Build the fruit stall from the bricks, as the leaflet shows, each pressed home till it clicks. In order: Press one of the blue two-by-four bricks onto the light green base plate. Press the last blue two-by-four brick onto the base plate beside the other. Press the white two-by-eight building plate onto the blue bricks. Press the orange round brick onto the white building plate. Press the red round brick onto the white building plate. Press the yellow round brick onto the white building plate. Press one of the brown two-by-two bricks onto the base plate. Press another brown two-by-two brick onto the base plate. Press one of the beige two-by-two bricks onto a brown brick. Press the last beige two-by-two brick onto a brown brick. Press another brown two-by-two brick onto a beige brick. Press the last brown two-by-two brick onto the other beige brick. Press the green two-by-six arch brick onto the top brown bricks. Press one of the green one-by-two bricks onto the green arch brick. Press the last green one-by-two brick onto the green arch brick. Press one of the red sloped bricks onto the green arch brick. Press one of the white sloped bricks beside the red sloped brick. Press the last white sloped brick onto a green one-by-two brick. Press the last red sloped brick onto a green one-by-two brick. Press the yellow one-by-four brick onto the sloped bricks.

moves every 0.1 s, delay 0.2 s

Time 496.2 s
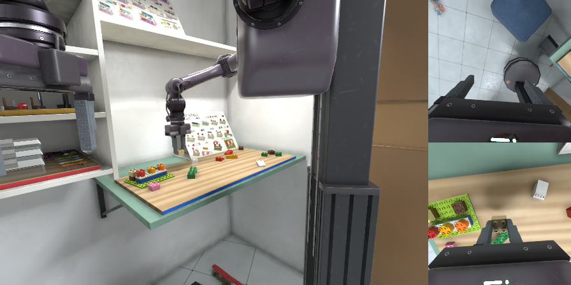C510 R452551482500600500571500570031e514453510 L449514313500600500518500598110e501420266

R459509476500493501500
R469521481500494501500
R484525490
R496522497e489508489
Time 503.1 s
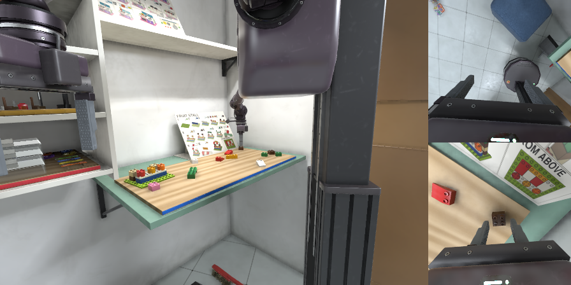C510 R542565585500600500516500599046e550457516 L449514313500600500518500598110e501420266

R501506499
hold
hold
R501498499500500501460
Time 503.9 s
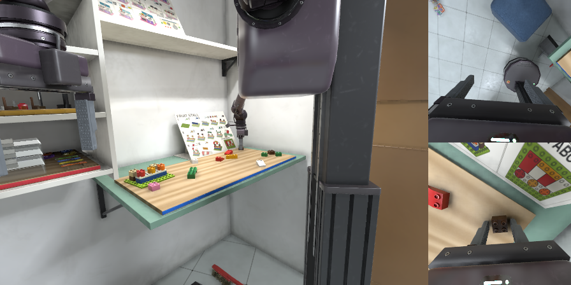C510 R542570585500600500517500598046e547460516 L449514313500600500518500598110e501420266

R501498499500500500469
hold
R500499499
R500500499
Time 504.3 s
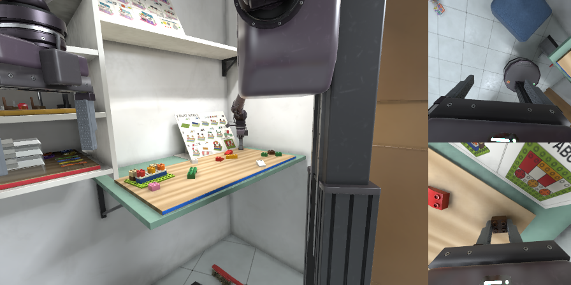C510 R542571585500600500517500598031e547460516 L449514313500600500518500598110e501420266

hold
hold
hold
hold
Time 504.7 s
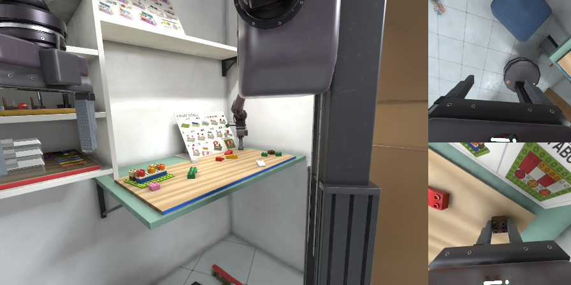C510 R542571585500600500517500598031e547460516 L449514313500600500518500598110e501420266

R500486498
R497473495501501500500
R486470482500502500500
R474474469499503500500
R466482461499504500500
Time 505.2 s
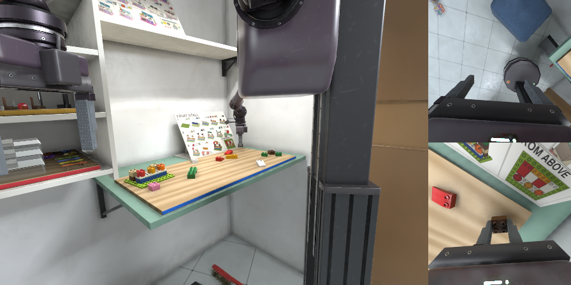C510 R540564583500600501519499598031e550456516 L449514313500600500518500598110e501420266

R461491457500505500500
R459496456500506500500
R459497456499506500500
R460497456499505500500
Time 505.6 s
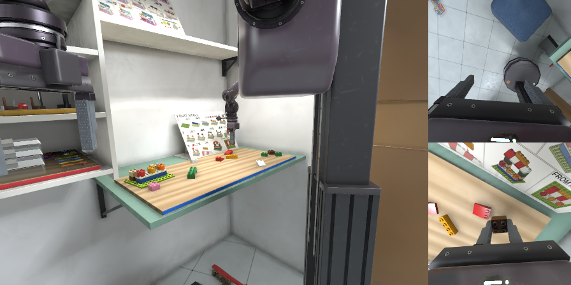C510 R524557566500600501525499597031e563452514 L449514313500600500518500598110e501420266

R460497456500505500500
R460496456500505500500
R461496455500505500500
R460497456500505500500
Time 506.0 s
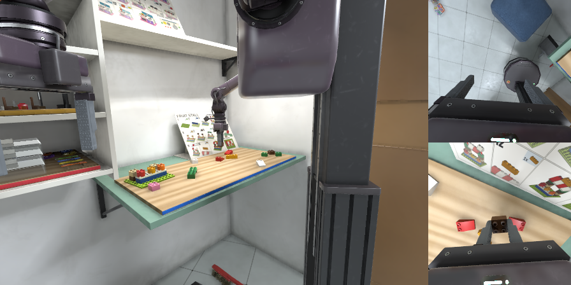C510 R503556545500600500534500594031e561451515 L449514313500600500518500598110e501420266

R460497456500505501500
R460497456499506501500
R461497457499506500500
R460496456500505500500
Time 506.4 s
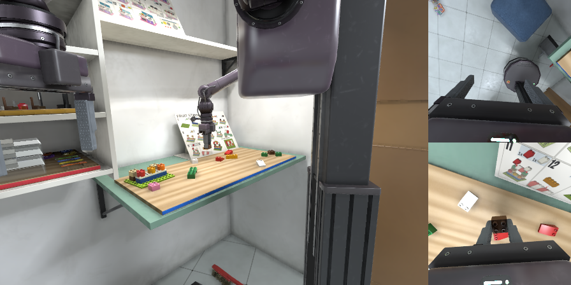C510 R485555525500600500542500591031e550452516 L449514313500600500518500598110e501420266

R460496456500505500500
R461497457500505500500
R460497457500505500500
R461497457500505500500e451503488
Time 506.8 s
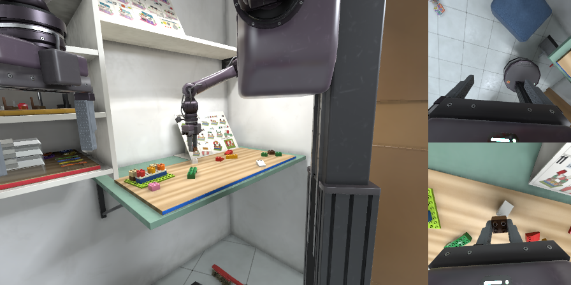C510 R469554509500600500548500588031e537454516 L449514313500600500518500598110e501420266

R460496457500506501500e452501485
R460496456500506501500
R461497457500505500500
R463499460500505500500
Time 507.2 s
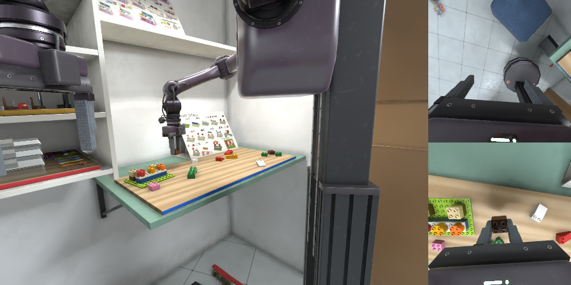C510 R450553489500600500555500583031e517455511 L449514313500600500518500598110e501420266

R467502464500504501500
R478507475500503501500
R488511486
R496508494
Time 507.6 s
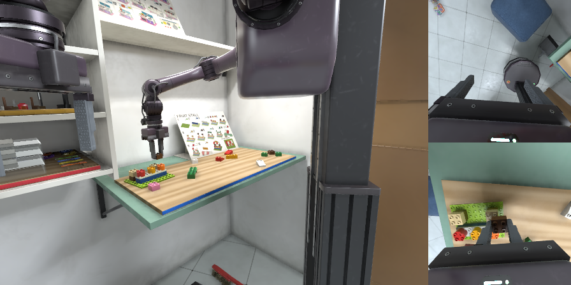C510 R434554472500600500561500580031e499458501 L449514312500600500518500598110e501420266

R500503499
R501500501500500500500
hold
hold
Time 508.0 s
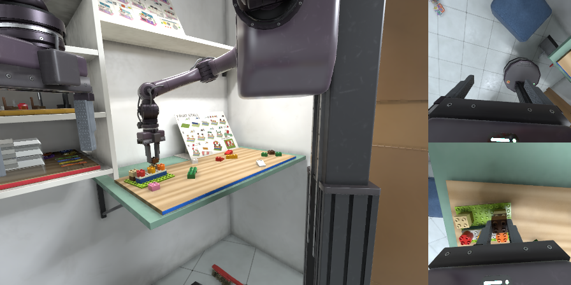C510 R432557470500600500561500579031e495460497 L449514313500600500518500598110e501420265

hold
hold
R501499501
R502499502
hold
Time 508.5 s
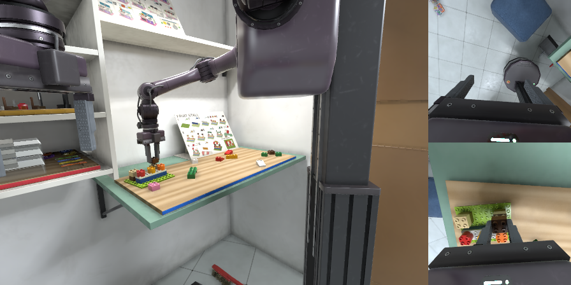C510 R432557470500600500561500579031e494460497 L449514312500600500518500598110e501420265

hold
hold
R501502501500501500500
R501504501
R502504500
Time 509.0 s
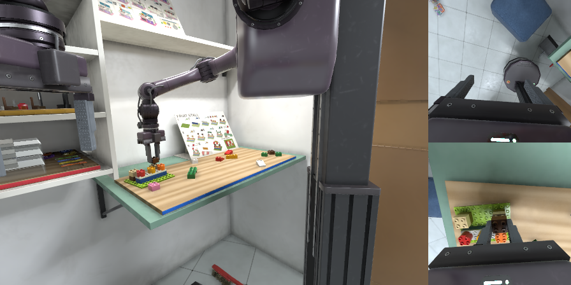C510 R432557470500600500562500579031e495460498 L449514313500600500518500598110e501420265

R502505500
R502507500
R502509501
R502509501
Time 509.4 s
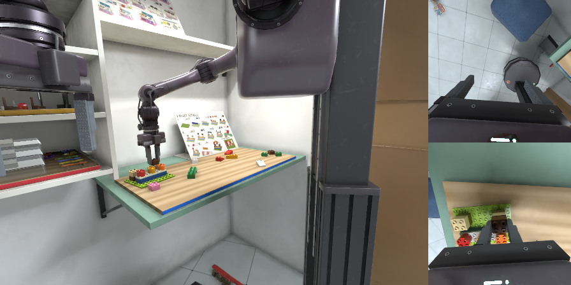C510 R432559471500600500562500578031e494461497 L449514312500600500518500598110e501420265

hold
hold
R502503501
R502500501499500500510
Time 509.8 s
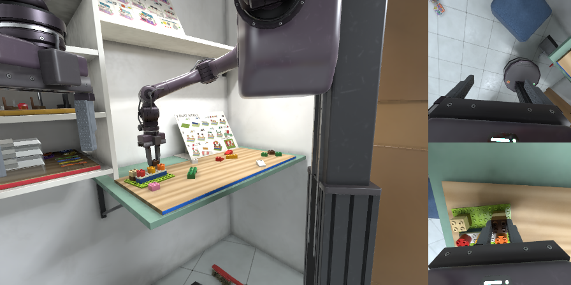C510 R432560471500600500562500578031e494461497 L449514312500600500518500598110e501420266

hold
hold
hold
hold
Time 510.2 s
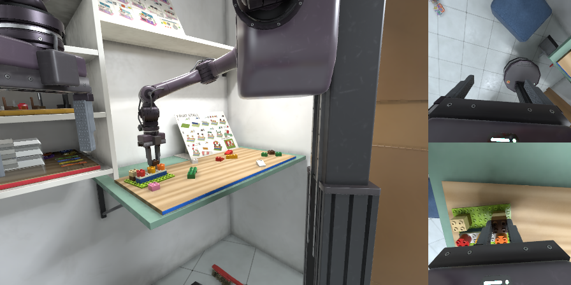C510 R432560471500600500562500578031e495461497 L449514312500600500518500598110e501420266

hold
hold
hold
R501499500
R501498500500500500500
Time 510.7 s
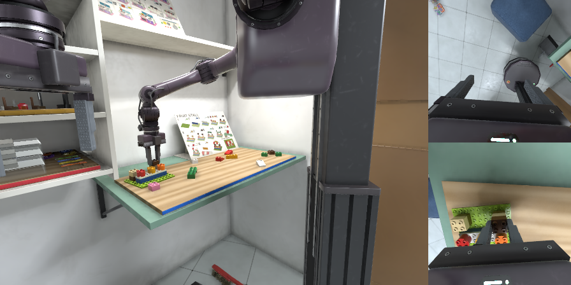C510 R432560471500600500562500578039e495461497 L449514312500600500518500598110e501420265

R500496500
R500487500
R503477501500500500505
R516475507500502500500
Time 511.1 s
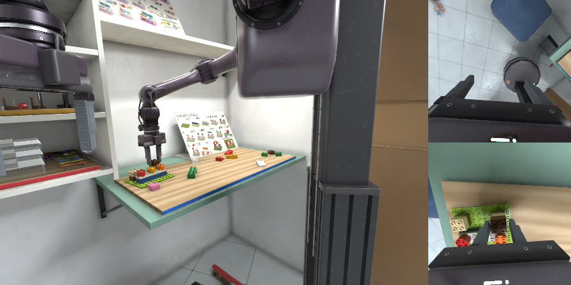C510 R432559471500600500562500578041e495461497 L449514313500600500518500598110e501420265

R530480515500504500500
R543491523500506500500e536492525
R550499527500507500500
R553503528500507500500
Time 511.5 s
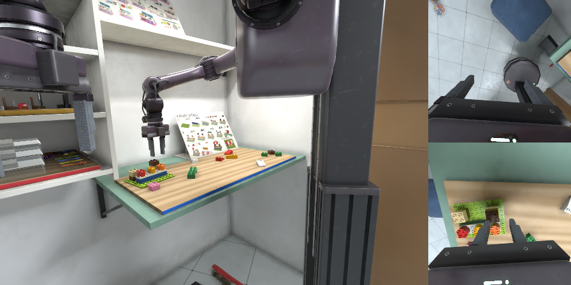C510 R438550474500600500564500577046e502457503 L449514312500600500518500598110e501420265

R553504528500507500500
R553504527500507499500
R553503527500507499500
R553503527500507500500
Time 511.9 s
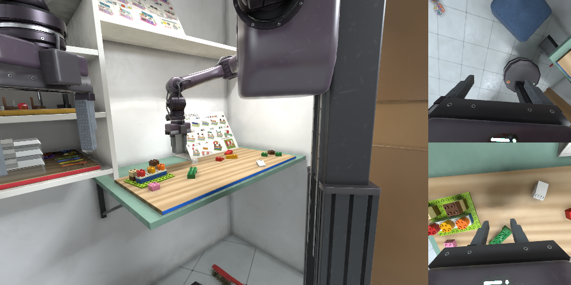C510 R461550486499600500572500569046e525455514 L449514313500600500518500598110e501420266

R553503527500507500500
R553503527500506500500
R553503527500506500500
R553504527500507500500
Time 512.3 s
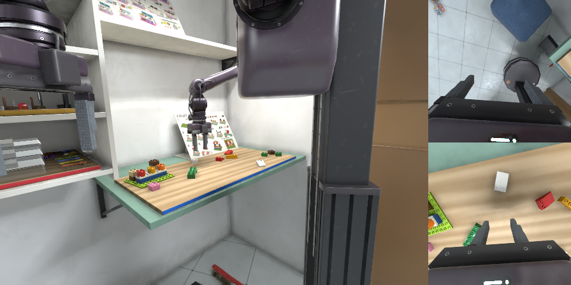C510 R485552498500600500580500561046e550453516 L449514313500600500518500598110e501420266

R552504527500507500500e547492485
R552503527500507499500e543493482
R552503527500507500500e539491480
R553503527500507500500e535490479
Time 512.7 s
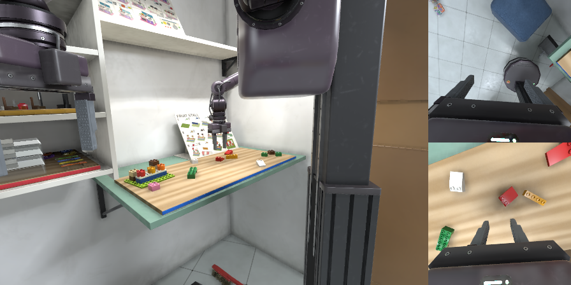C510 R508554510500600500585500552046e573448511 L449514313500600500518500598110e501420266

R553503527500507500500e529489480
R554503527500507500500e524491481
R553503527500507500500e521493482
R552503527500507500500e516494485
